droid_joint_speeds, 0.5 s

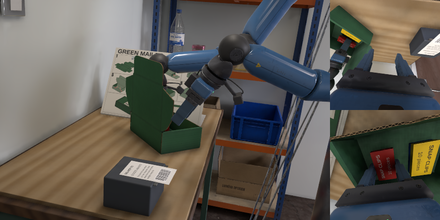R joints -21 26 58 0 -84 -16, 547 -33 44, -1 0 -100, -60 80 0, 54. L joints 10 -14 125 14 -82 -23, 446 226 174, 50 -15 -85, 26 97 -2, 61. Torso joints 786. Base. Camera 418 1073 437, 8 -95 -28, -99 -11 7

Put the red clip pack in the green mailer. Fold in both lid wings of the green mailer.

[0.00, 0.02, -0.11, 0.01, 0.10, 0.00, 0.27, 0.00, 0.00, 0.00, 0.00, 0.00, 0.00, 0.35, 0.000, 0.000, 0.000, 0.000]
